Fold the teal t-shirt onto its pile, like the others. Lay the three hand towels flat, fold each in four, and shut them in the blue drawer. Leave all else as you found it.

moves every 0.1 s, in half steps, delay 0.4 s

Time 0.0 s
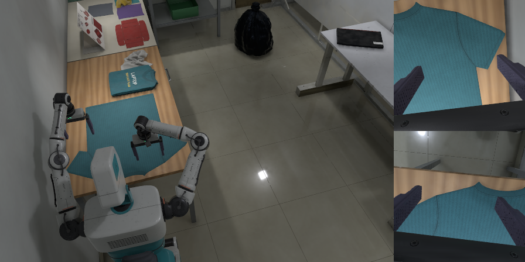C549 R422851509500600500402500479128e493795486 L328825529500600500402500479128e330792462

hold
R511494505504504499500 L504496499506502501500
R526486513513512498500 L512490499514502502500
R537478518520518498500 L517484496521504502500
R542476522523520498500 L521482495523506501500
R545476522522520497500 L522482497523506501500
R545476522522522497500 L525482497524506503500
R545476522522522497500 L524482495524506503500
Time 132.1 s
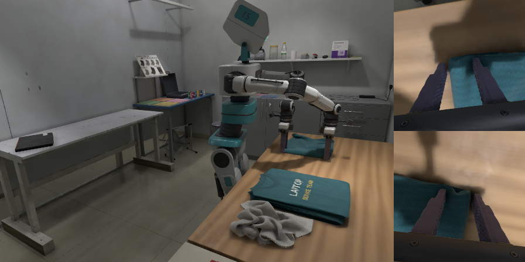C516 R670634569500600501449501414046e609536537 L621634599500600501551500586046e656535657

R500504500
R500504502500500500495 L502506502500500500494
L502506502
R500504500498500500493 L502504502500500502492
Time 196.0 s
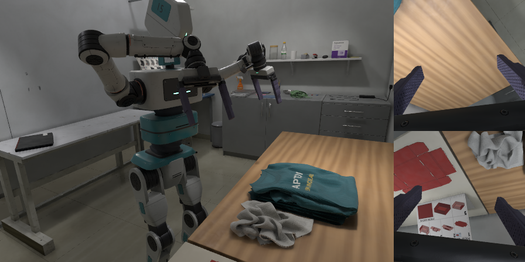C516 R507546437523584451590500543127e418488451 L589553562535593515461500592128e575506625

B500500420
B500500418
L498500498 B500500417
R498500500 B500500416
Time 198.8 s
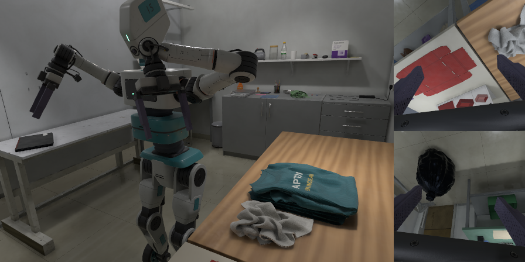C516 R338546490456584468559500419127e335488579 L477553434521593469583500556128e536506459

B523500502
B529500503
B534500504
B539500505
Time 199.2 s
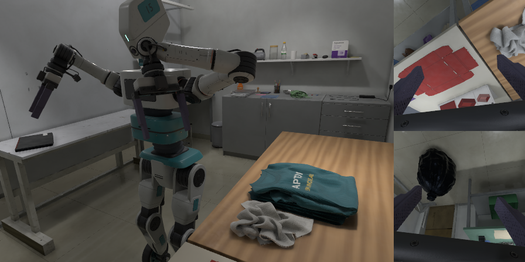C516 R337545489456584468559500419127e334488578 L475553432521593468583500555128e535506457

B544500505
B549501505
B554501506
B558500507
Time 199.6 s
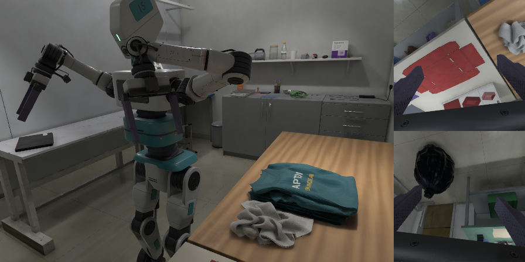C516 R331546478456584468560500420127e327488567 L469553422521593469583500556128e528506448

B561500507
B564500507
B567501508
B569501508
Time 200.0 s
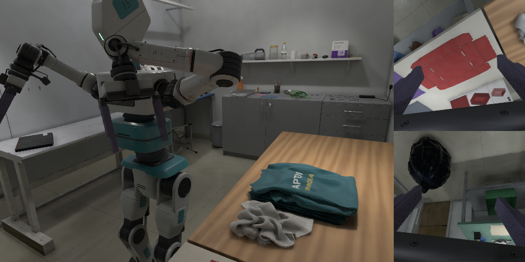C516 R320546458457584467561500421127e314488547 L459553405521593469582500558128e518506432

B570501508
B571500508
B572500508
B573500508
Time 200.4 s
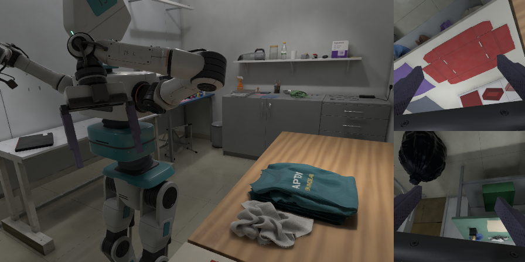C516 R306546433458584466563500422127e298488521 L446553383522593470580500559128e505506410

B573501508
B571501508
B570501508
B568500508
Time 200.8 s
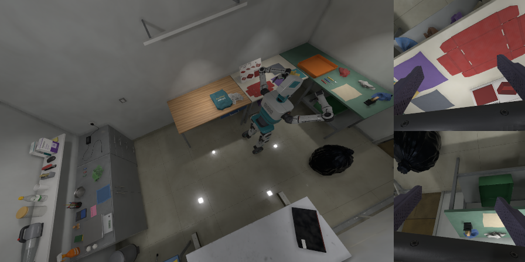C561 R821875509554584503494500600127e780817434 L735882631500593538400500498128e675836644

B565500508
B562501507
B560501507
R498498501 B556500507
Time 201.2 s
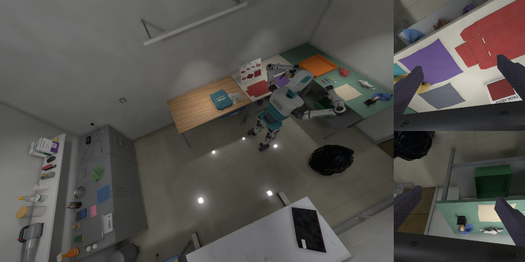C561 R847875522554584504492500600127e803817445 L758882643499593538400500496128e695836652

B551500506
B547500505
B542500505
B537500504
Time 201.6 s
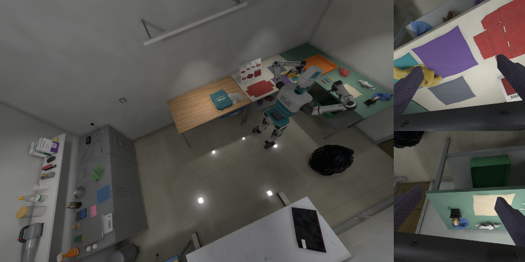C561 R872875536554584505490500599127e830817458 L781882655498593537400500494128e717836663

B531500503
B526500503
B520500503
B514500502
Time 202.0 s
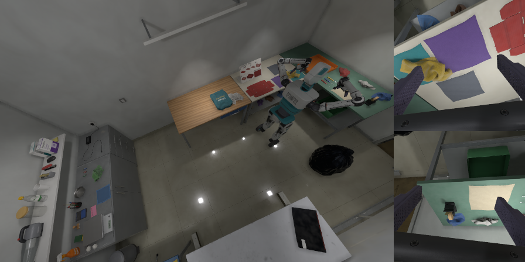C561 R891875547554584506488500599127e851817468 L798882664497593537400500492128e734836671

B508500501
hold
hold
B500500500
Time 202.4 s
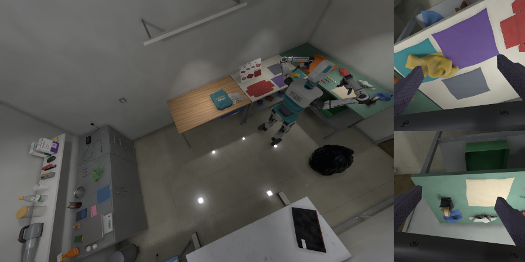C561 R903875554554584507487500599127e863817475 L808882670497593537400500491128e745836677

B507500499
B519500497
B534500495
B546500493
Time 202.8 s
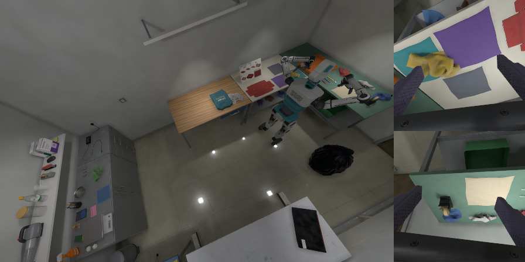C561 R904875555554584507487500599127e864817475 L809882670497593537400500491128e745836677

B555499491
B558499490
B557500491
B550500492
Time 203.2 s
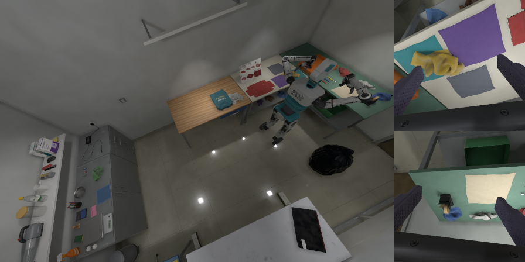C561 R913874557554584506488500599127e875817479 L819882674498593538400501492128e759836683

B540500494
B527500496
B512500498
hold
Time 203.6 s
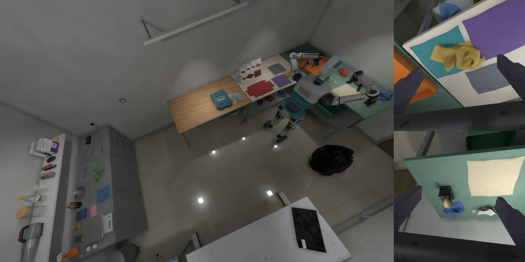C561 R934875563554584505490500600127e891817485 L843882682498593538400500495128e779836691

hold
L490526514494506501500 B501500500
L487556532488512502500
L483570541486512503500
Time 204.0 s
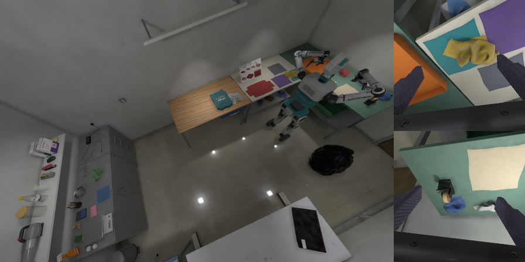C561 R946875567554584504492500600127e902817489 L858883687498593537400500496128e793836696

L478566536485512501500
L479562533487514500500
L481564537488514502500
L481566537486512503500
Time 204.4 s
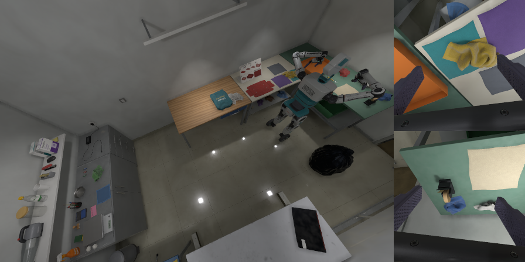C561 R946875566554584504492500600127e902817489 L855890691499595532400499501128e786844698

L480564535486512503500
L480562535487514500500
L481562537487514500500
L481564537488512502500
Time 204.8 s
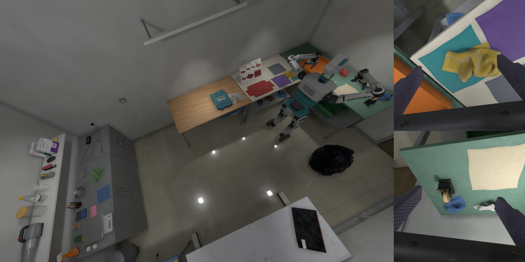C561 R945875566554584504492500600127e902817489 L851903698501597523401498511128e778852698

L480564535488512502500
L480564535488512502500
L481558533488512502500
L488536520493508499500
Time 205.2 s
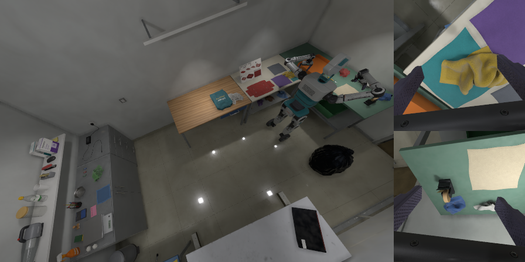C561 R945875566554584504492500600127e902817489 L846917706501599511402499521128e771859696

L497512506
L500498500500500500500
hold
hold
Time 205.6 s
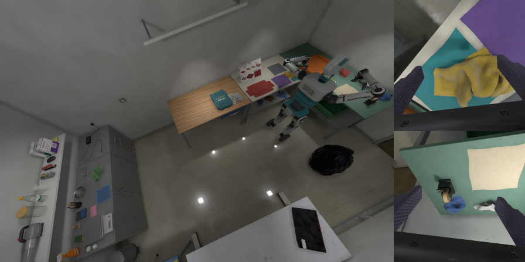C561 R945875566554584504492500600127e902817489 L842931714500600501405500530128e769861696

hold
L500500500
L499508512500500500485
L499522532
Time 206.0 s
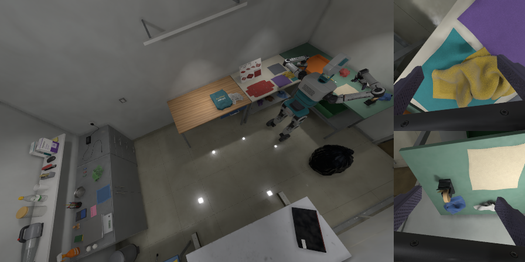C561 R946875566554584504492500600127e902817489 L842932714500600500405501531128e769861696

L497532547501500502471
L496534549
L498532544502500499462
L498530539
L500530534500500500485
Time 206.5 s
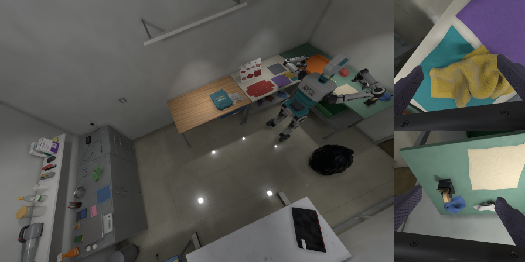C561 R946875566554584504492500600127e902817489 L842934718500600500405501531128e770861696

L499530528
L499530521
L499528516
L500526513502500499495
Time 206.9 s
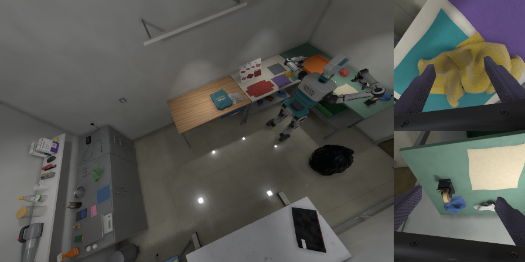C561 R945875566554584504492500600127e902817489 L841941727500600500405500531085e774860697

L499526512
L499528512
L500526509
L499526507500500500496
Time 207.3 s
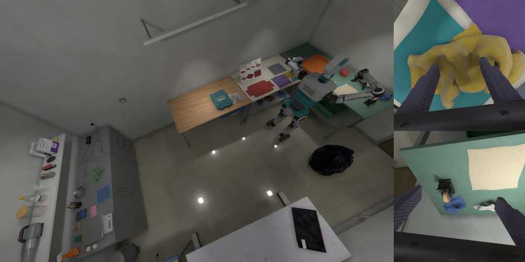C561 R946875566554584504492500600127e902817489 L841948732499600500405500531070e778860698

L498524505
L499518503
L500510500
hold
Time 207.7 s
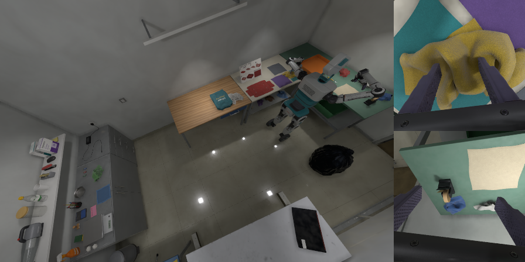C561 R946875566554584504492500600127e902817489 L841954735500600500405500531065e780860699

hold
hold
hold
L500504500500500500490
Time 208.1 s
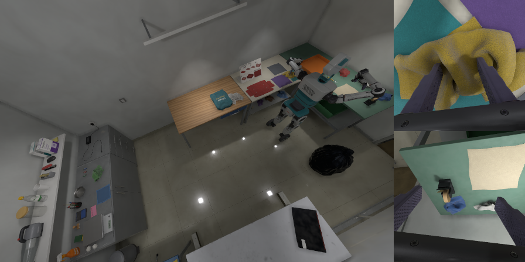C561 R946875566554584504492500600127e902817489 L841958735500600500405500531061e782860699

L500506500500500500490
L500508500500500500490
L500508500
L500508500500500500490
L500508500499500498490
L500508500499500498490
L500508500500500500490
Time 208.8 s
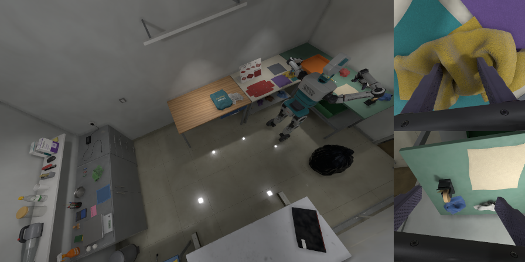C561 R946875566554584504492500600127e902817489 L841958735499600500405499531058e782860699

hold
L503506501499500498490
L502504499499500498490
L502504499499500498490
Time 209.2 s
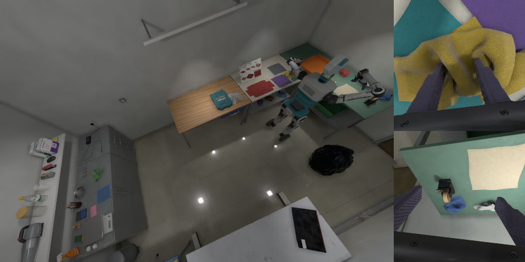C561 R945875566554584504492500600127e902817489 L840959735500600500405500531051e783861699

L502504499499500498490
L500504500500500500490
L502504499500500500490
hold
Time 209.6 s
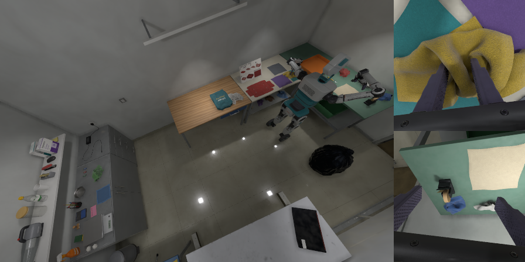C561 R945875566554584504492500600127e902817489 L840960736499600501405499531032e783861699

L502504499499502498490
L501502502499502498490
L501502502499500498490
L500502500500500500490
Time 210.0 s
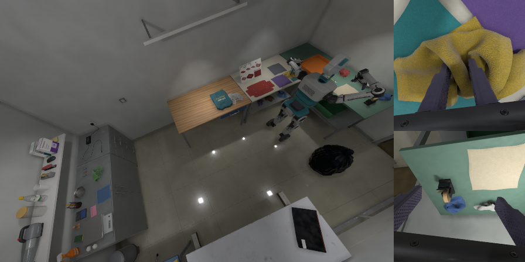C561 R945875566554584504492500600127e902817489 L840960735499600501405499531029e783861699

L498502501498500501493
L498502501498500501493
L500502500500500500493
L500502500500500500495
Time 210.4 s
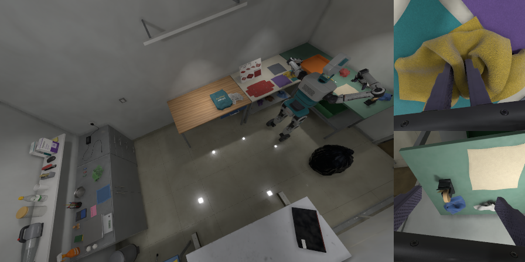C561 R945875566554584504492500600127e902817489 L841960735500600501405500531015e783861699

L500500500500500500495
L500502500500500500495
hold
hold
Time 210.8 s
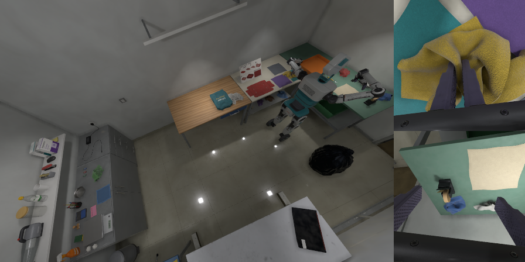C561 R946875566554584504492500600127e902817489 L841960735499600500405499531011e783861699

L500500500
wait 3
R508500494498502501500
R521500480496506500500
R537500463493510499500
R551498442491516500500
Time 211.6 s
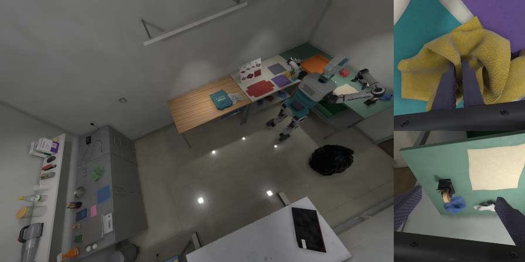C561 R946875566554584504492500600127e902817489 L841960735500600500405499531010e783861699

R564498419487522500500
R573500397482526500500e499504489
R576500373479532504500e498504488
R573498347476536506500e499508485
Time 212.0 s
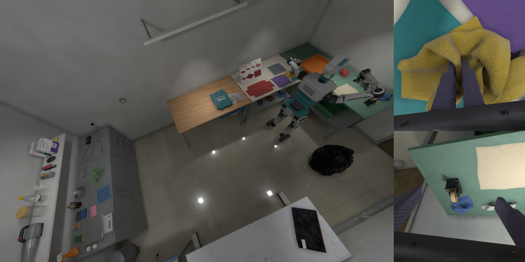C561 R953874558554584496499505600127e902818487 L841960736500600500405500531010e783861699

R563498323471540509500e500512482
R546496302470544511500e499514480
R523494285468548517500e498514479
R499490273468550521500e500516478
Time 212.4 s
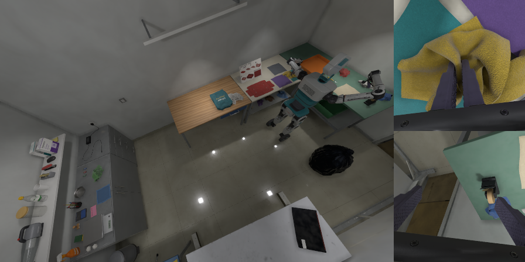C561 R967874536549584475519518597127e902819485 L841960736500600500405500531010e783861699

R470484270468554526500e497516477
R446472275471558522500
R445442290477564499500
R456408304481570463500
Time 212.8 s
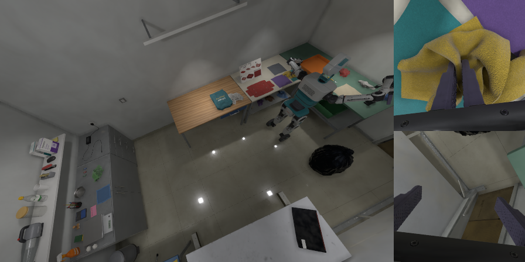C561 R976873491525579444545542579127e902822481 L841960736500600500405499531010e783861699

R452388308477576438500e473500462
R430394313475578434500e472504458
R403412323475578439500e470504459
R380432339475576448500e471504461
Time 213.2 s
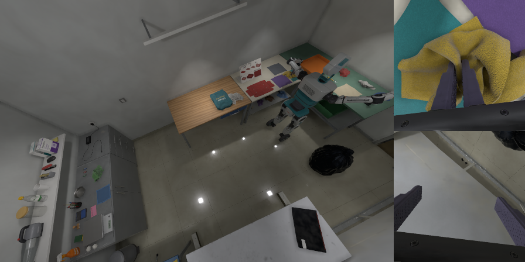C561 R965861439489568427577552537127e899825473 L841960735500600500405499531010e783861699

R365452358477574456500e473508466
R361470381479570464500e477510469
R363486402482564473500e478510475
R372498423484556481500e481510476
